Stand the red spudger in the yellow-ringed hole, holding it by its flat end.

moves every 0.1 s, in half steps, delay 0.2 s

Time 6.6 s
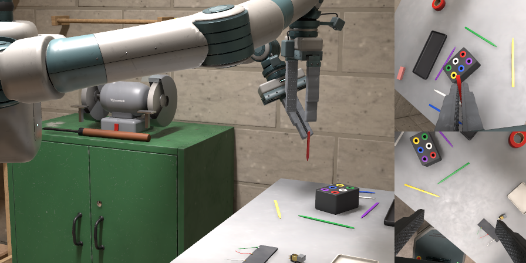C511 R559569611500600500517500401128e511521543 L575592672541581459409535478006e470544736

L540482477453490500500
L540486477453490500500
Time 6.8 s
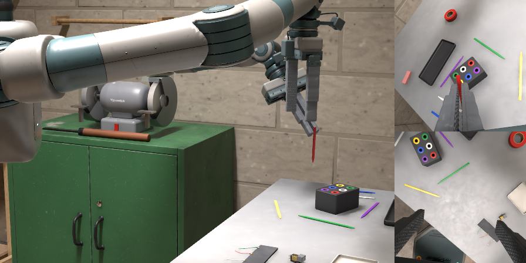C511 R559568611500600500517500401128e511520543 L579590670543575450410532470006e470548736

L540492477453492502500
L538496476453492502500
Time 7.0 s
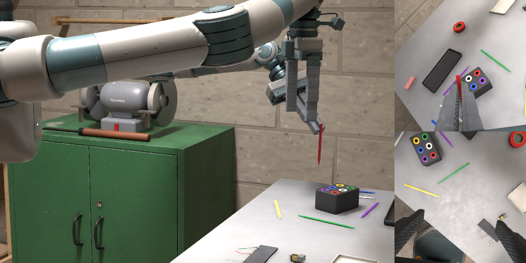C511 R559569611500600500517500401128e511520543 L583588668545568442411527463006e471551735

L535502477454494505500
L533506478454494505500
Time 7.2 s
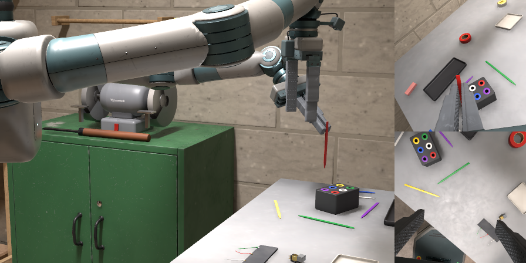C511 R559569611500600500517500401128e511520543 L586588667546559434412521458006e472556732

L526508482460496505500
L520508485467496504500
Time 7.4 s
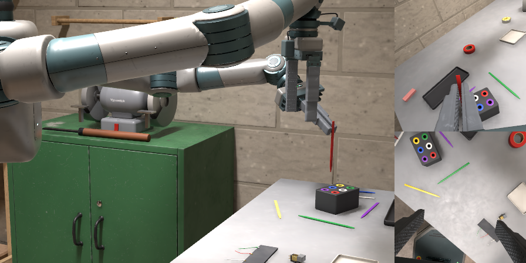C511 R559569611500600500517500401128e511520543 L590588664547548426413512453006e475563726

L509504491479498503500
hold
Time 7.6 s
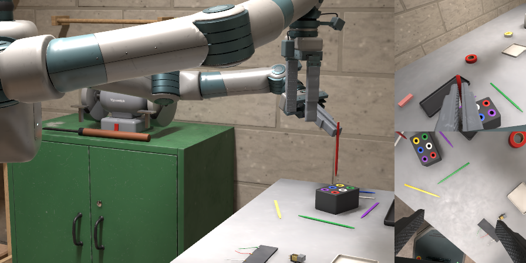C511 R559569611500600500517500401128e511520543 L592589663547541422413506451006e475565724

hold
hold
